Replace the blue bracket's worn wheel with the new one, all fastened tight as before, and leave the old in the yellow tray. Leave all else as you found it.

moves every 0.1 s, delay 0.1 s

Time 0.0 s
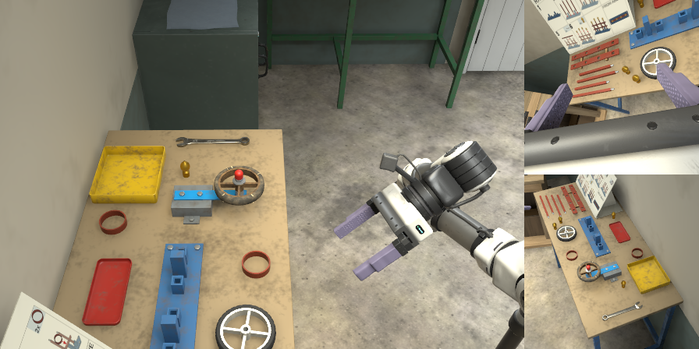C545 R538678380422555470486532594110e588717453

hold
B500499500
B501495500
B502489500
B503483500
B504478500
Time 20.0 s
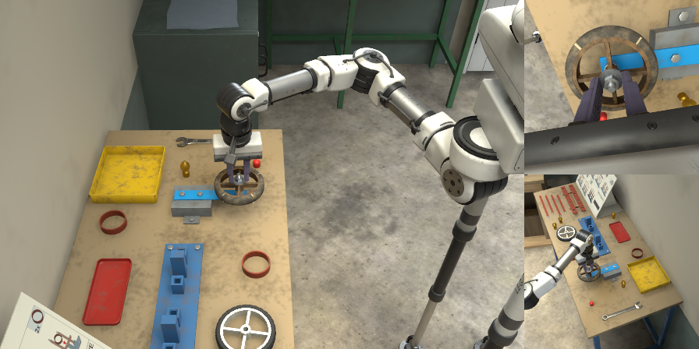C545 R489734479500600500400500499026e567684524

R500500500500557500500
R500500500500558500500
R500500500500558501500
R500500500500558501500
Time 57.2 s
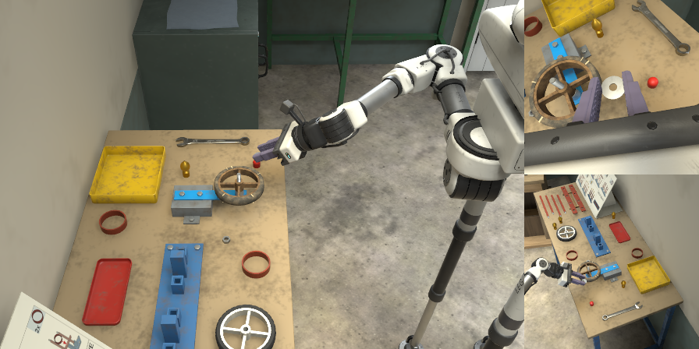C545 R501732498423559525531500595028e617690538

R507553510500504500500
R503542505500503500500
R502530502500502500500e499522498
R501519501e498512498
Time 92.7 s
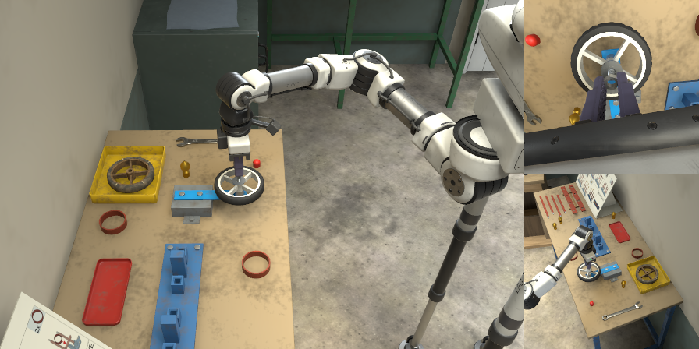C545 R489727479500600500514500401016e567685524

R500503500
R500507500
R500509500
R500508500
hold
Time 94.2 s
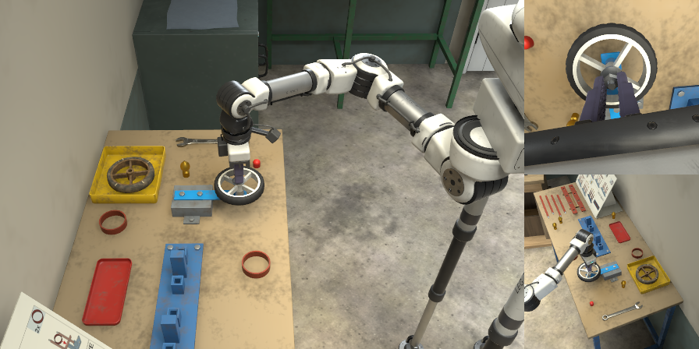C545 R489733479500600500514500401016e567688524

R501502500500522500500
R501502500500544500500
R501502500500556500500
R501502500500556500500
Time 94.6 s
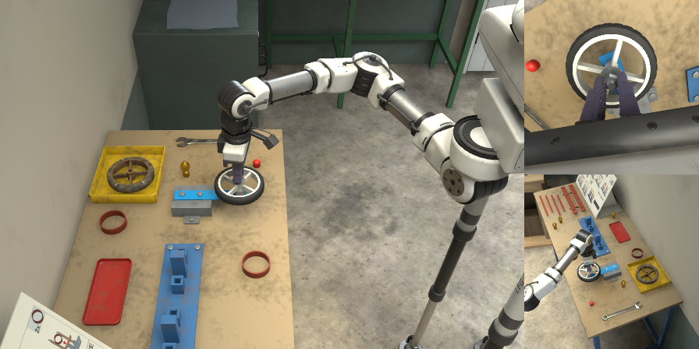C545 R489733479499600500477500403016e567687524

R501502499500557500500
R501502499500557500500
R501502499500557500500
R501502499500557500500
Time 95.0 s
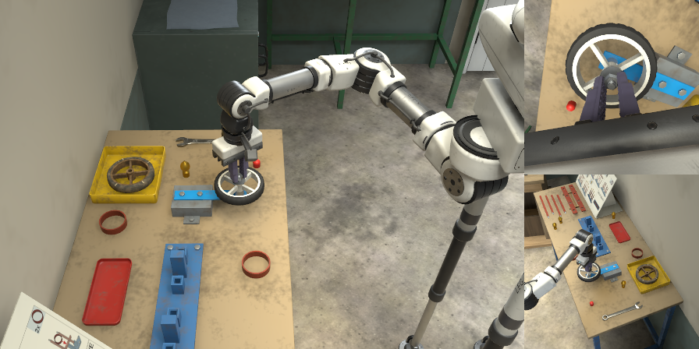C545 R489733479499600500415499448016e568684524

R500502499500557500500
R500502499500557500500
R500502499500557500500
R500502499500557500500
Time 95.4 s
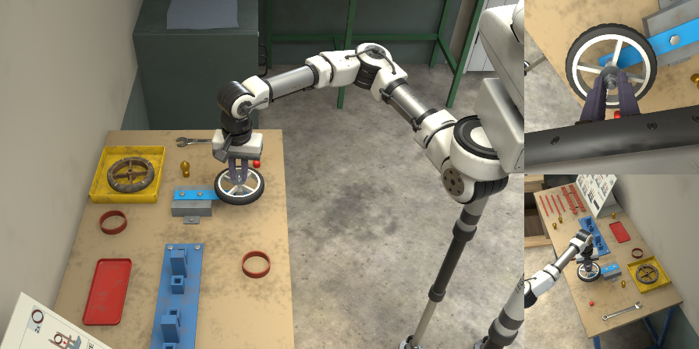C545 R489733479500600500403500524016e568681524

R500502499500557500500e501494500
R500502499500557500500
R500502499500557500500
R500502499500557500500
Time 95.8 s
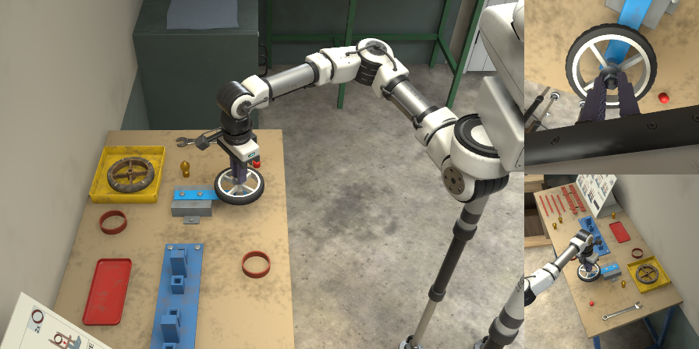C545 R489733479500600500448500586016e568677523

R499502499500557501500
R499502499500557501500
R499502499500557500500
R499502499500557500500
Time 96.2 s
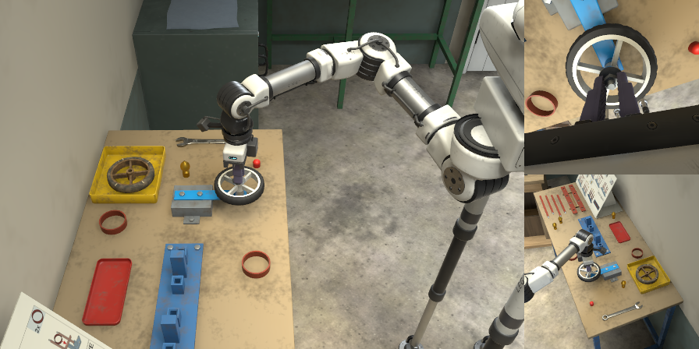C545 R489733479500600500524500597016e569673523

R499502499500557500500
R500502499500557501500
R500502499500558500500e501493498
R500502499500558500500e499504501
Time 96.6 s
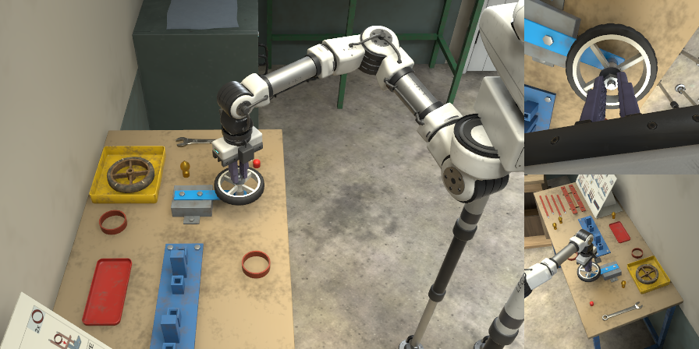C545 R489733479500600500586500551016e569668521

R500502499500557500500
R500502499500557500500
R500502499500557500500e501489496
R500502499500553500500
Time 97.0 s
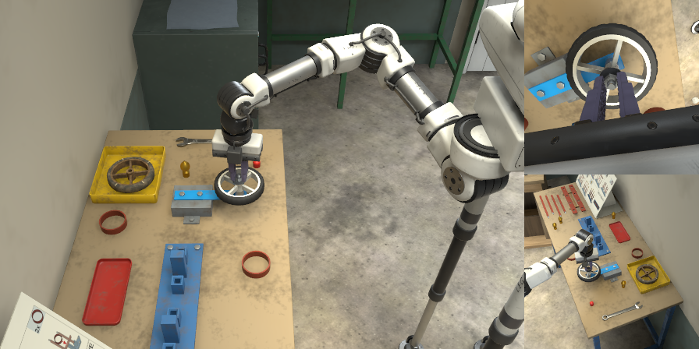C545 R489733479500600500597500475016e570667521

R500502499500535500500
hold
R500501499500503500500
hold
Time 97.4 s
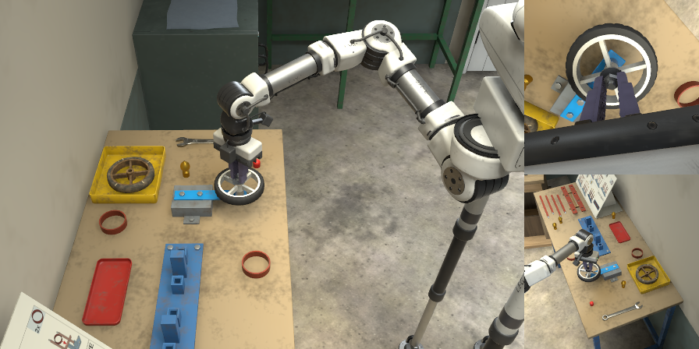C545 R489733479500600500579500439016e570664519

hold
R500502499500500500510
hold
hold
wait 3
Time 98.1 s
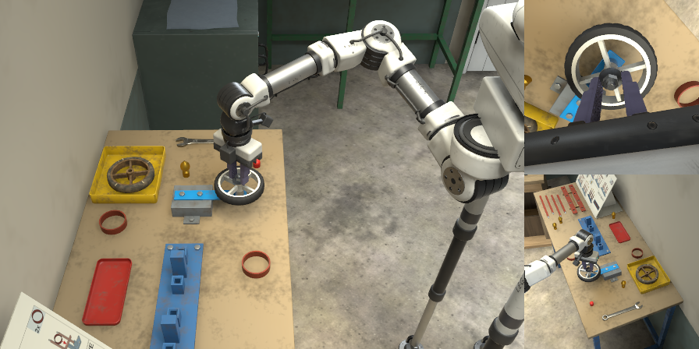C545 R489734479500600500579500438026e570664519

R500499500500488500500
R500499500500467500500
R500500500500450500500
R500500500500443500500
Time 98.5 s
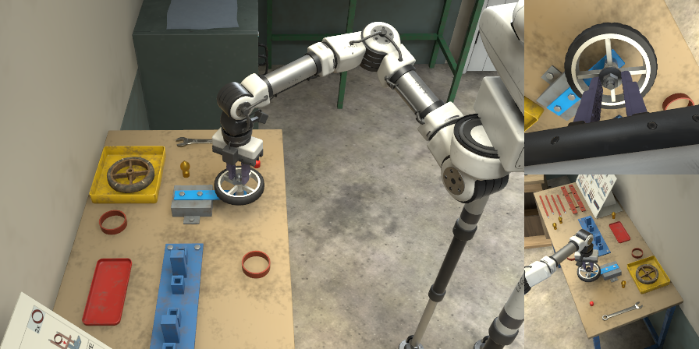C545 R489734479500600500593500463026e570665520

R500500500500442500500
R500500500500443500500
R500500500500443500500
R500500501500442500500
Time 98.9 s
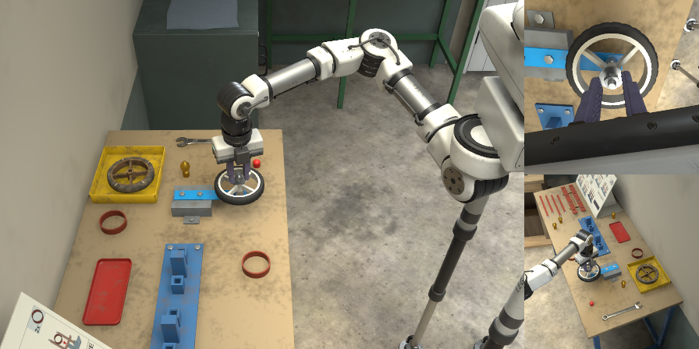C545 R489734479500600499591500541026e569670522

R500499501501442500500
R500500500501442500500
R500500499500443500500e498514503
R500500500500443499500
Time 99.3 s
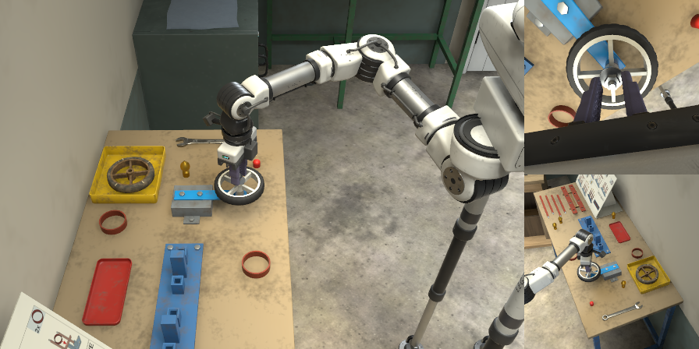C545 R489733479500600500533500594026e569675523

R500500501500442499500
R500500500500442500500
R500500500500442500500
R500500500500443500500
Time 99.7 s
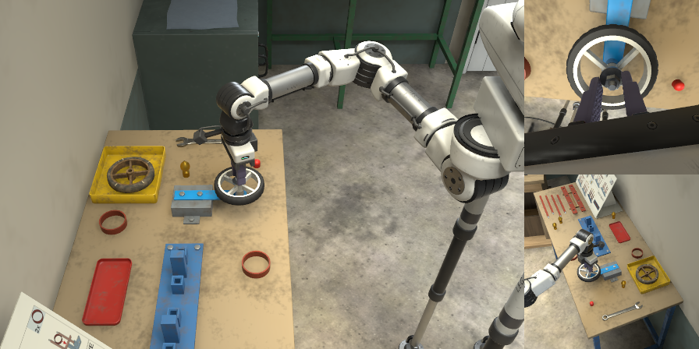C545 R489733479500600500455500589026e568679524

R500500499500443500500
R500500500500442500500
R500500500500442500500
R500500500500442499500
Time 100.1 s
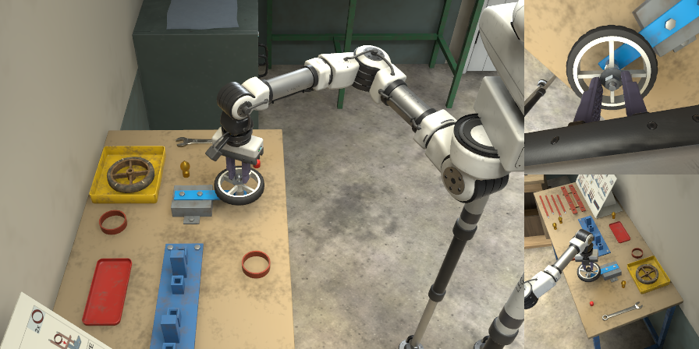C545 R489733479500600500404500529026e568682524

R500500500500442499500
R500500500500442500500
R500500500500443500500
R500500500500443500500
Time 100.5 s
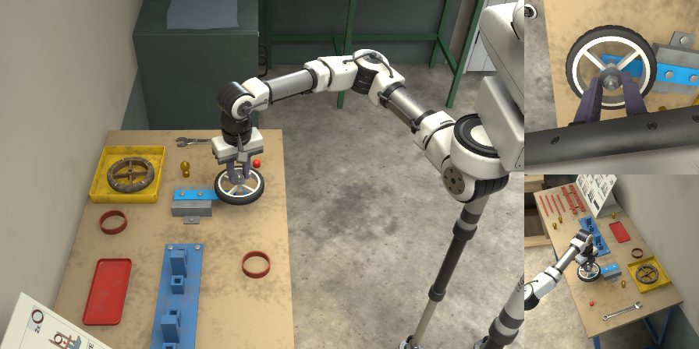C545 R489733479500600500413500451026e567685524

R500499500500442499500
R500499500500442500500
R500500500500454500500
R500501500500476500500
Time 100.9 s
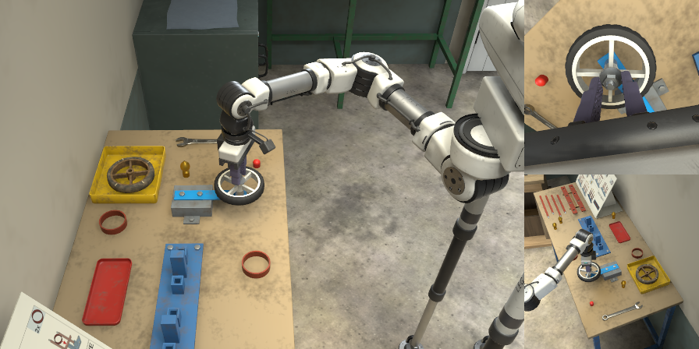C545 R489733479500600500474500403026e567687524

R500500500
hold
R500500500500500500474
hold
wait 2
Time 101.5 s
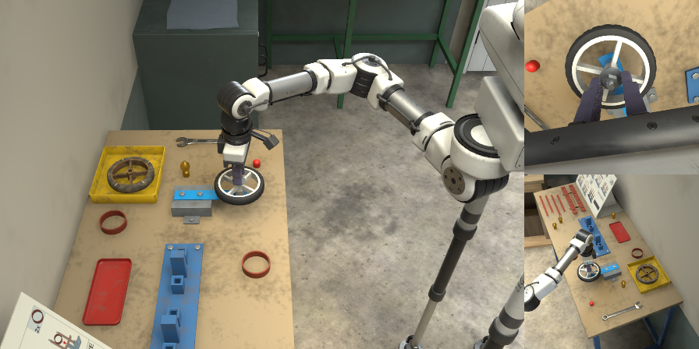C545 R489733479500600500486500401026e567688524

hold
hold
hold
hold
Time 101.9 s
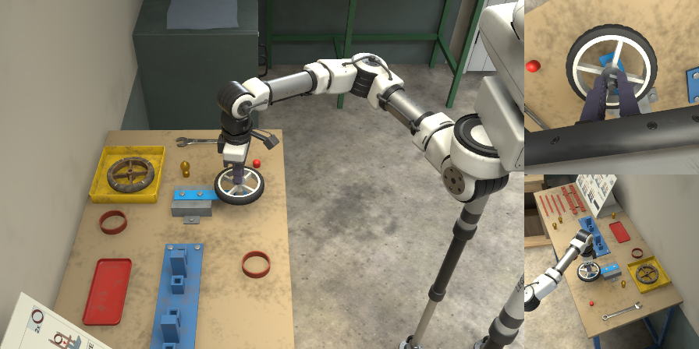C545 R489733479500600500486500401016e567688525

hold
hold
R500500499500523500500e498502499
R500500499500545500500
R500500499500557500500
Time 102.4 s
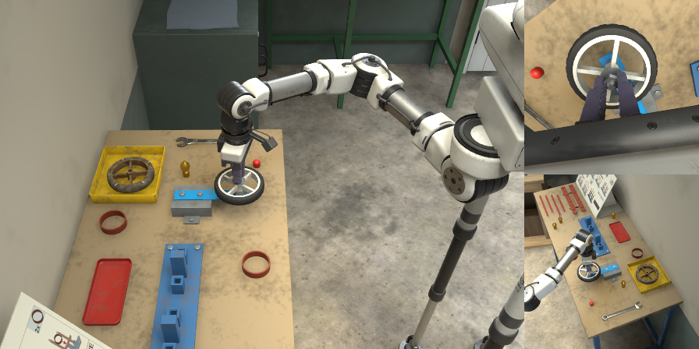C545 R489733479500600500467500405016e567688524

R500500499500558500500
R500500499500558500500
R500500499500558501500
R500500499500558501500
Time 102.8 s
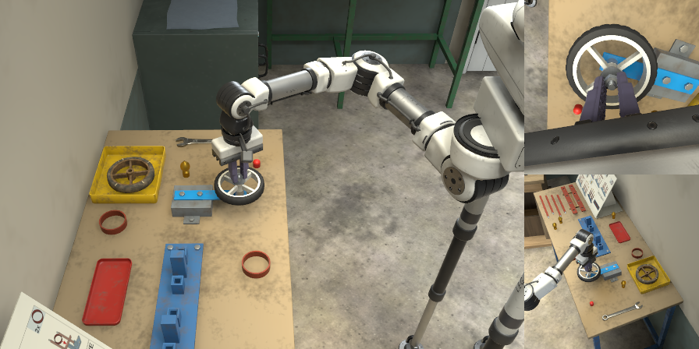C545 R489733479500600500409500458016e567686524

R500500499500558500500
R500500499500558500500
R500500499500557500500
R500500499500557501500
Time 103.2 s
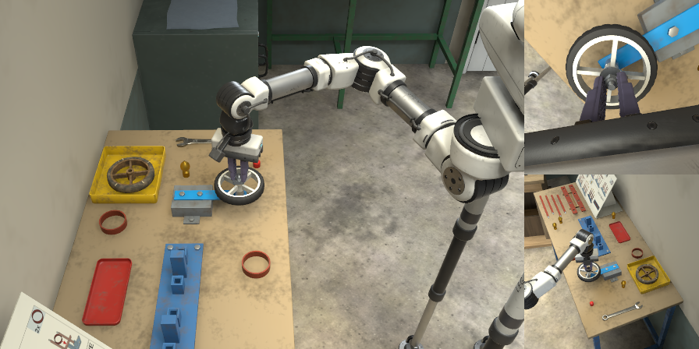C545 R489733479500600500407500537016e567683524

R500500499500558500500
R500500499500558500500e501493499
R500500499500558500500
R500500499500557501500
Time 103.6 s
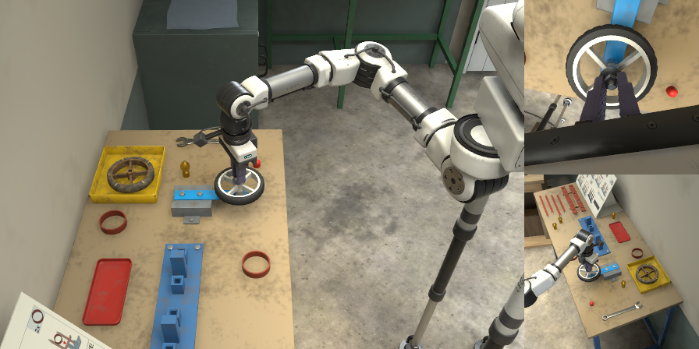C545 R489733479500600500462500592016e568680524

R500500499500557500500
R500500499500557500500
R500500499500558500500
R500500499500558500500e501491498
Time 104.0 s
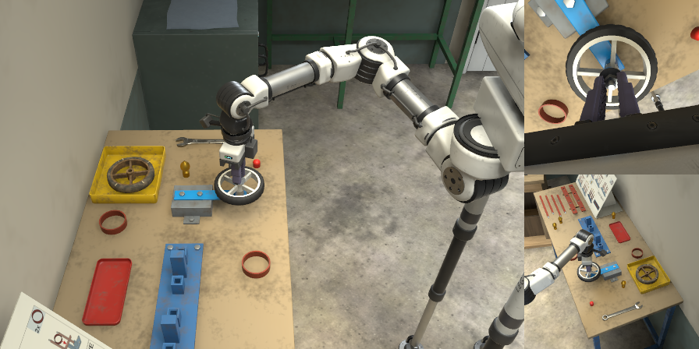C545 R489733479500600500540500592016e568676523

R500500499500558500500
R500500498501558500500
R500500498501558500500
R500500498500557500500
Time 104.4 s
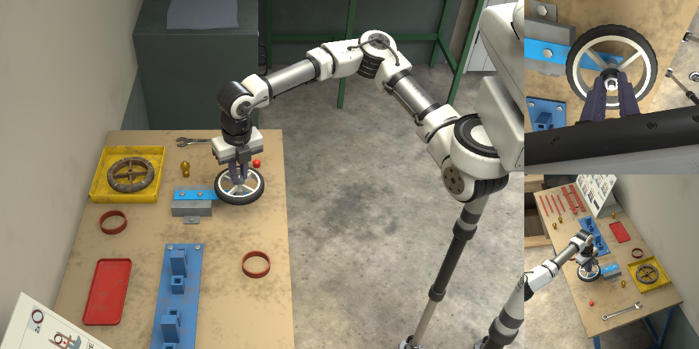C545 R489733479500600500594500534016e569672522

R500500498500557500500
R500500498500557500500e501489496
R500500498500554500500
R500500498500535500500
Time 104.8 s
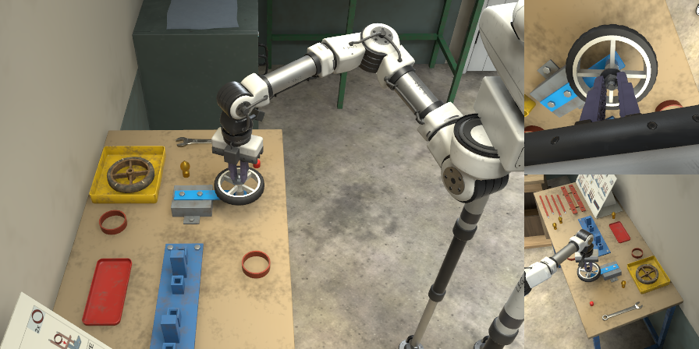C545 R489734479500600500590500457016e570666520

R500500498500515500500
hold
hold
R500500498500499500510
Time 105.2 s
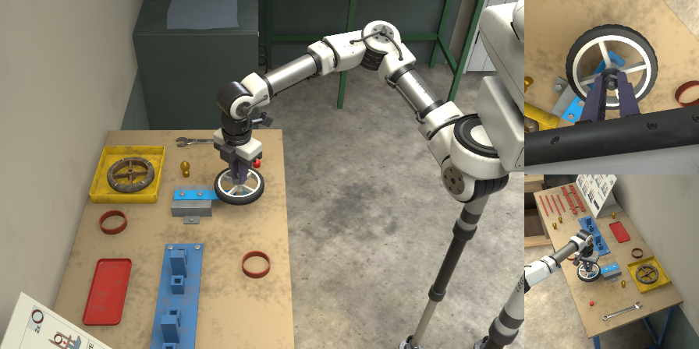C545 R489734479500600500578500438016e570664520

hold
hold
hold
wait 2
R500500501500496500500
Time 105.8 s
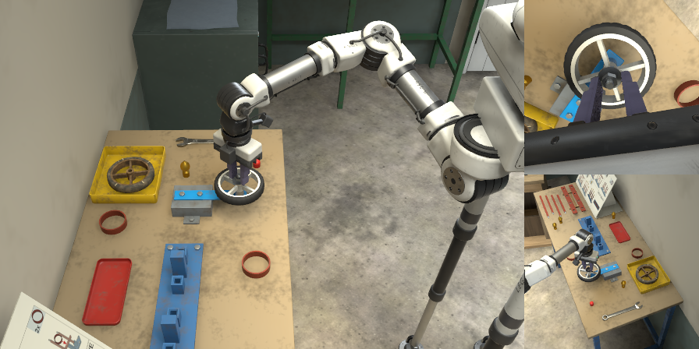C545 R489734479500600500578500438026e570664519

R500500501500477500500
R500500500500457500500
R500500500500445500500
R500500500500443500500
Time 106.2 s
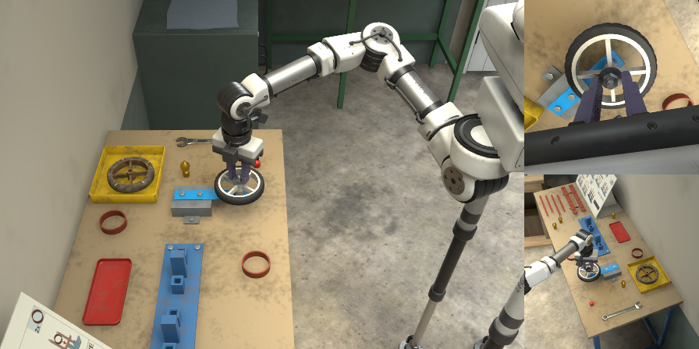C545 R489734479500600500593500464026e569666520

R500500501500442500500
R500500500500442500500
R500500500500443500500
R500500500500443500500
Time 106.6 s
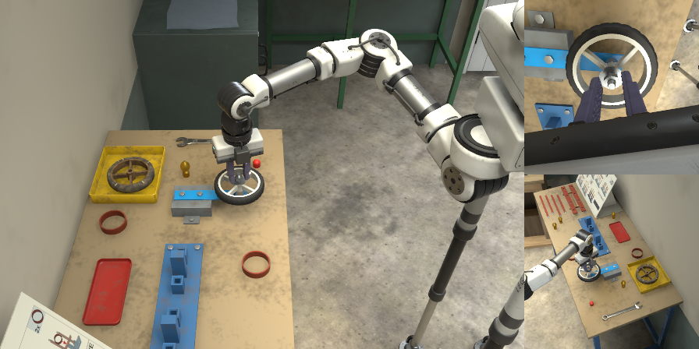C545 R489733479500600500591500542026e569671522

R500500500500442500500
R500500501500442500500
R500500500500442500500e497513502
R500500500501443500500
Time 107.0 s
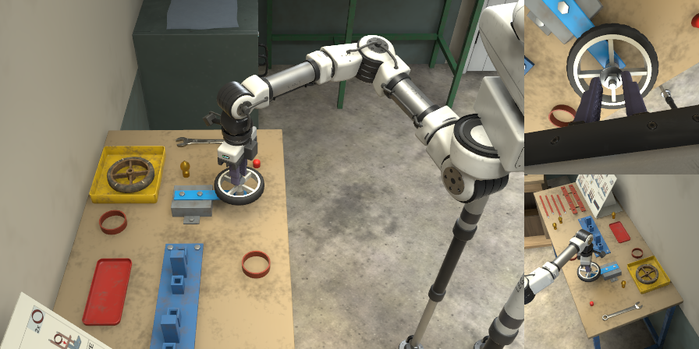C545 R489733479500600500533501594026e569676523

R500500500500443500500
R500500500500442499500
R500500500500442500500
R500500499500442500500
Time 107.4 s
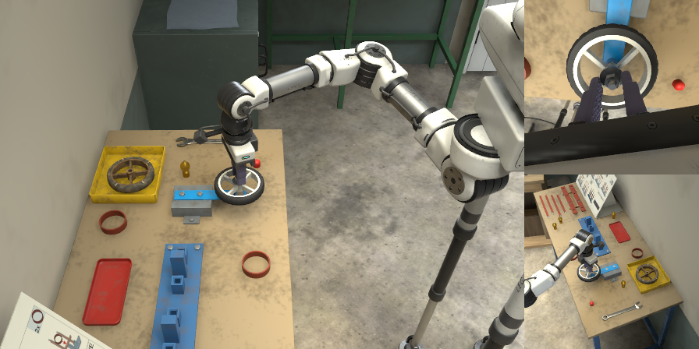C545 R489733479500600500455500589026e568680524

R500500500500443500500
R500500500500443500500
R500501500500442500500
R500500500500442500500
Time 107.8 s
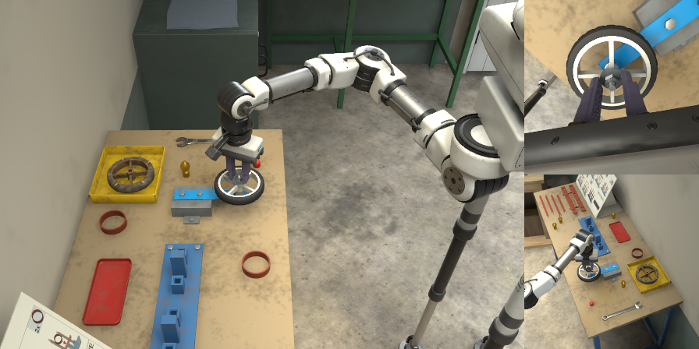C545 R489733479500600500404500530026e567683524

R500500500500442499500
R500500500500443500500
R500500500500442500500
R500500500500442500500
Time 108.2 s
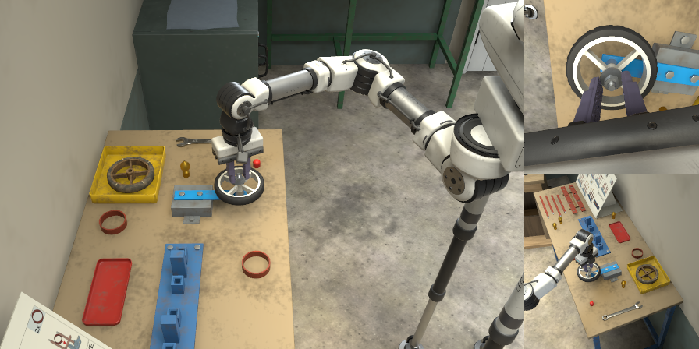C545 R489733479500600500413500451026e567686524

R500500500500442500500
R500500500500446500500
R500500500500465500500
hold
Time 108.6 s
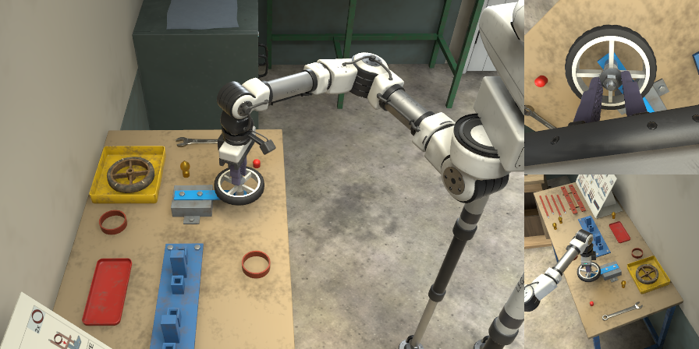C545 R489733479500600500473499404026e567688525

R500500500501498500500
R500500500501500500474
hold
hold
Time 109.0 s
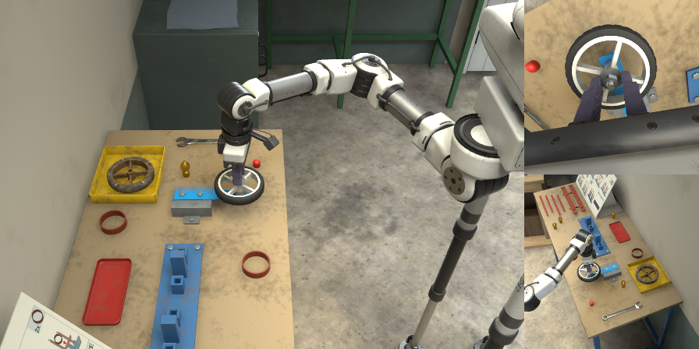C545 R489733479500600500486500401026e567688524

hold
hold
hold
hold
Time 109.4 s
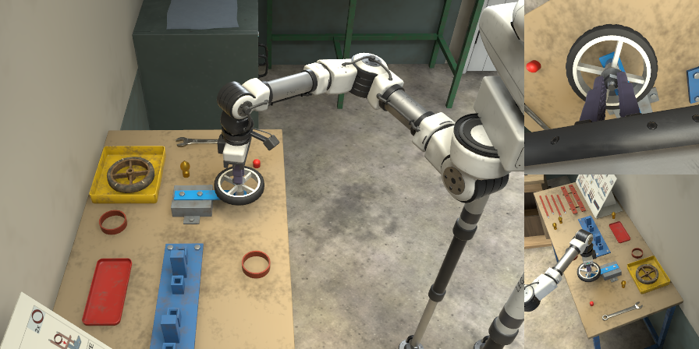C545 R489733479500600501486500401016e567688525

hold
R500500499499522500500e498503499
R500500499499545500500
R500500499499557500500
R500500499500558500500
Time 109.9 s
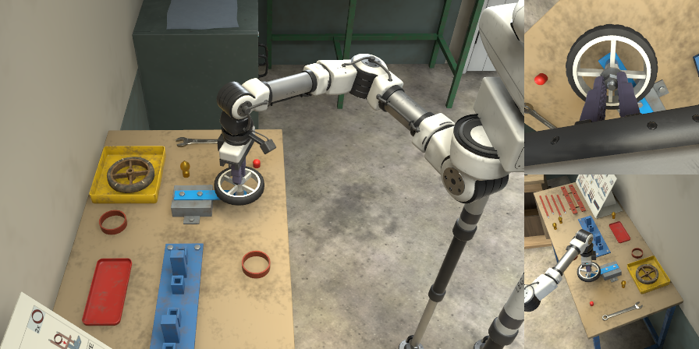C545 R489733479500600500458500409016e567688524

R500500499500557500500
R500500499500557501500
R500500499500558501500
R500500499500558500500
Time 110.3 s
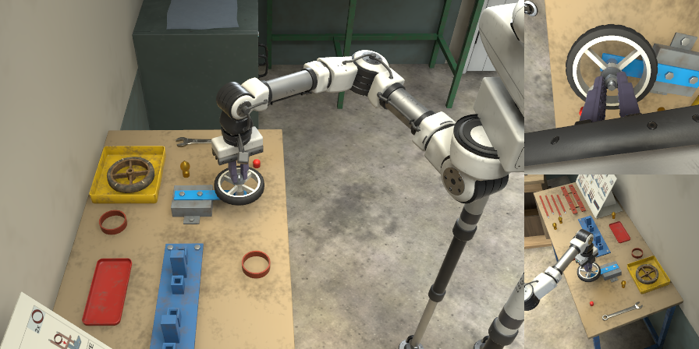C545 R489733479500600500406500467016e567685524

R500500499500557500500
R500500499500557501500
R500500499500558501500e501496500
R500500499500558500500
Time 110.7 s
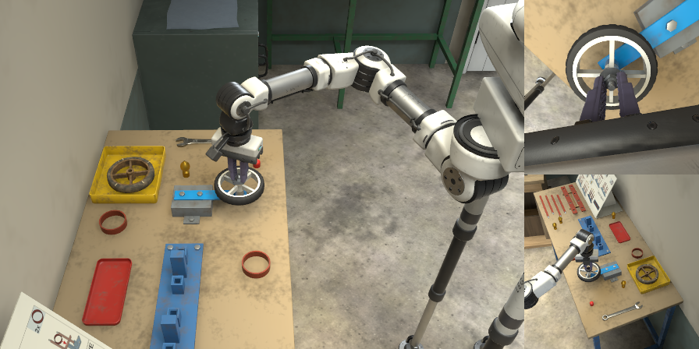C545 R489733479500600500411500545016e567682524

R500500499500558500500
R500500499500557501500
R500500499500557501500
R501500499500557500500
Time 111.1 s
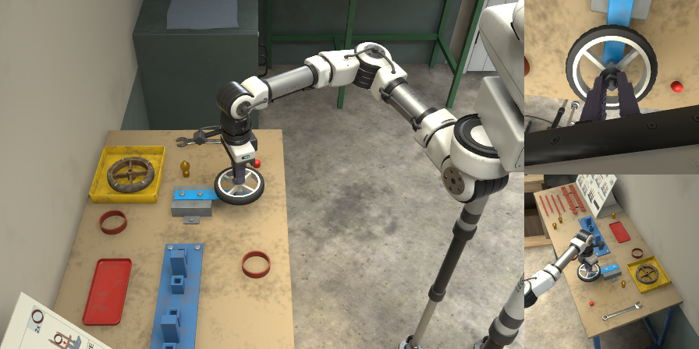C545 R489734479500600500471500596016e568680524

R501500499500558500500
R501500499500558500500
R500500499500558500500
R500500498500557500500
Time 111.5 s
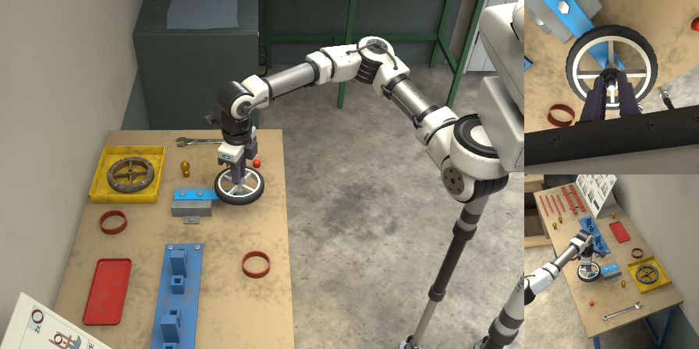C545 R489734479500600500549500587016e569676523

R500500498500557500500e500491497
R500500498500557500500
R500500498500558500500
R500500498500558500500
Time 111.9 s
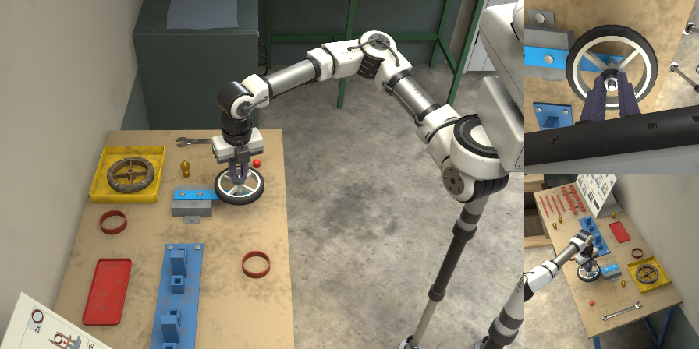C545 R489734479500600500597500526016e569671522

R500500498500557500500
R500500498500553500500
R500500498500535500500
R500500498500515500500
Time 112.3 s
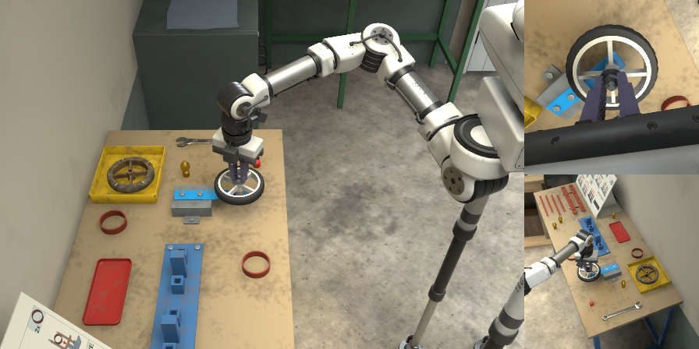C545 R489734479500600500586500450016e570665520

hold
hold
R500500498500499500510
hold
hold
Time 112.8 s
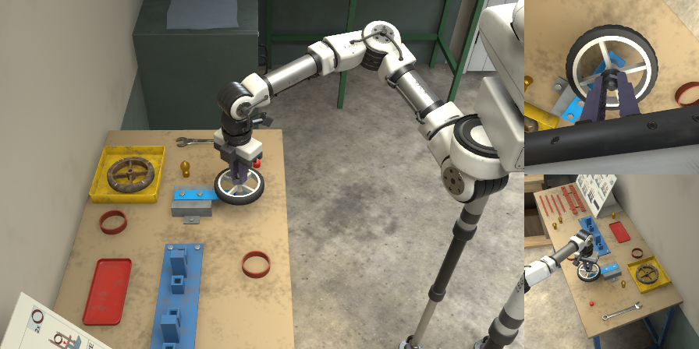C545 R489734479500600500579500438016e570664520

hold
R500500500500496500500
R500500501500478500500
R500500501500457500500e498515506
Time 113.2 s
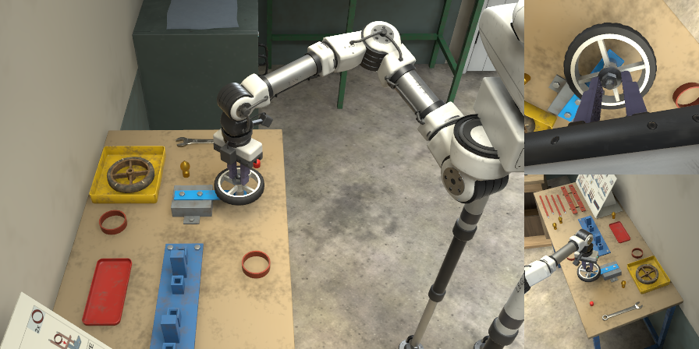C545 R489734479500600500581500442026e570664520

R500500500500445499500
R500500500500442499500
R500500500500442500500
R500501500500442500500
